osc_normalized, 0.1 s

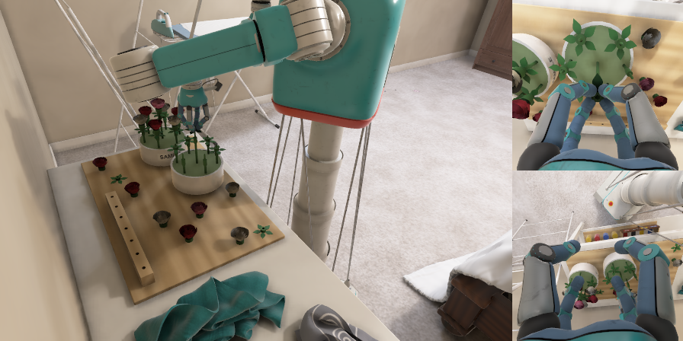R 272 -118 372, 0 -1 -100, 0 100 -1, 60, tips 0 -37 123, 36 0 123, 0 36 123, -36 0 123. L 371 140 215, 0 0 -100, -97 -24 0, 10, tips 0 11 122, 11 0 121, 0 -13 122, -13 0 122. Base. Camera -129 948 723, 28 -77 -58, -93 -37 4

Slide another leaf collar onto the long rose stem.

[0.000, 0.000, 0.000, 0.000, 0.000, 0.000, 0.05, 0.000, 0.000, 0.000, 0.000, 0.000, 0.000, 0.000, 0.000, 0.000, 0.000, 0.000, 0.000, 0.000, 0.000, -0.020, 0.000, 0.000, 0.000, 1.00, 0.000, 0.000, 0.000, 0.000, 0.000, 0.000, 0.000, 0.000, 0.000, 0.000, 0.000, 0.000, 0.000, 0.000, 0.000]
